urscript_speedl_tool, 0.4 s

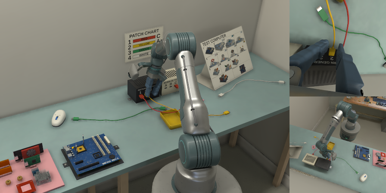R 43 1016 1541, -20 98 -8, -86 -21 -47, 27. Base. Camera 1909, 1 56 83, 100 -2 0

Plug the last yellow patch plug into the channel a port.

speedl(in_tool([0.092, -0.101, -0.131, 0.21, -0.52, 0.54]), a=5)
rq_move(148)
set_base([0.000, 0.000, 0.000])
